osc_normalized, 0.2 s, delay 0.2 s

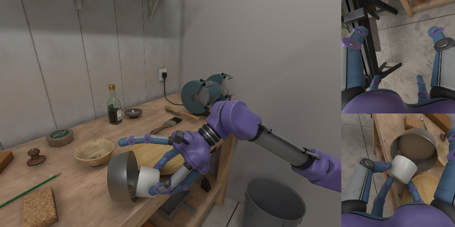R 668 -177 50, 70 29 -66, 22 -96 -19, 68, tips 0 -38 179, 140 0 161, -1 50 181, -32 0 179. L 466 413 333, 41 15 -90, 15 -98 -9, 195, tips 0 110 179, 110 0 179, 0 -110 179, -110 0 179. Camera 565 177 402, 16 -91 -38, -98 -18 1

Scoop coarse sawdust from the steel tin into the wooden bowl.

[0.058, 0.016, -0.001, -0.050, 0.063, 0.000, 0.46, 0.000, 0.000, 0.000, 0.000, 0.000, 0.000, 0.000, 0.000, 0.000, 0.000, 0.000, 0.000, -0.001, 0.000, 0.000, 0.000, 0.000, 0.000, -1.00, 0.000, 0.000, 0.000, 0.000, 0.000, 0.000, 0.000, 0.000, 0.000, 0.000, 0.000, 0.000]
